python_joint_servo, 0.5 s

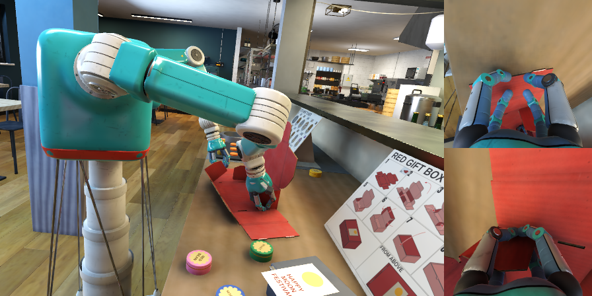R joints 73 38 -95 95 52 -61 -47, 495 -144 775, 37 0 -93, -65 72 -26, 1, tips 0 -7 122, 7 0 121, 0 7 122, -7 0 122. L joints 97 48 -140 105 27 -11 -6, 462 240 781, 30 -28 -91, 71 70 2, 30, tips 0 22 123, 24 0 123, 0 -22 123, -22 0 123. Torso joints 445. Base. Camera 87 -877 1180, 30 92 -26, 95 -29 10
right.servo_j([1.268, 0.659, -1.653, 1.665, 0.900, -1.065, -0.819])
right.gripper.move(0.001)
right.move_thumb(0.000, -0.007, 0.122)
right.move_index(0.007, 0.000, 0.121)
right.move_middle(0.000, 0.007, 0.122)
right.move_ring(-0.007, 0.000, 0.122)
left.servo_j([1.690, 0.844, -2.439, 1.833, 0.463, -0.199, -0.111])
left.gripper.move(0.030)
left.move_thumb(0.000, 0.022, 0.123)
left.move_index(0.024, 0.000, 0.123)
left.move_middle(0.000, -0.022, 0.123)
left.move_ring(-0.022, 0.000, 0.123)
torso.move(0.445)
base.move(0.000, 0.000, 0.000)

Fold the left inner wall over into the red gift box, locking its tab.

right.servo_j([1.247, 0.637, -1.665, 1.620, 0.907, -1.041, -0.837])
right.gripper.move(0.000)
right.move_thumb(0.000, 0.007, 0.112)
right.move_index(-0.015, 0.000, 0.107)
right.move_middle(0.000, -0.016, 0.107)
right.move_ring(0.016, 0.000, 0.107)
left.servo_j([1.493, 1.052, -2.231, 1.737, 0.344, 0.159, -0.172])
left.move_index(0.021, 0.000, 0.123)
left.move_middle(0.000, -0.022, 0.124)
torso.move(0.444)
